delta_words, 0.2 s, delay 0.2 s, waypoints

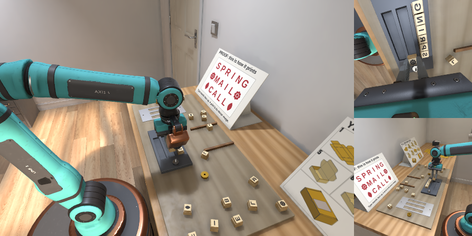R -34 518 545, 0 100 0, 95 0 33, 19. Camera 1419, -1 58 81, 100 2 0

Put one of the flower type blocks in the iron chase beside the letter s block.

R left 1 down 3 near 1 tipaway 0 close 6
